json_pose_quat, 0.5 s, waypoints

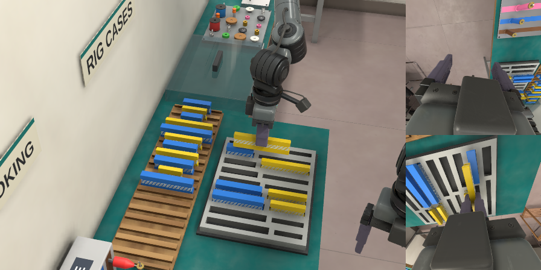R 132 -152 94, 0 0 -100, -96 -27 0, 11. L 449 209 228, 0 0 -100, 0 -100 0, 94. Base. Camera 1081 187 953, -67 -36 -65, -48 88 1
{"right": {"position": [0.132, -0.152, 0.094], "rotation": [0.001, -0.796, 0.606, -0.001], "gripper": 0.011}, "left": {"position": [0.449, 0.209, 0.228], "rotation": [0.000, 1.000, 0.000, 0.000], "gripper": 0.094}, "base": [0.000, 0.000, 0.000]}

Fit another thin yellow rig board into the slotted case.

{"right": {"position": [0.075, -0.111, 0.069], "rotation": [0.000, -0.796, 0.606, 0.000], "gripper": 0.000}}
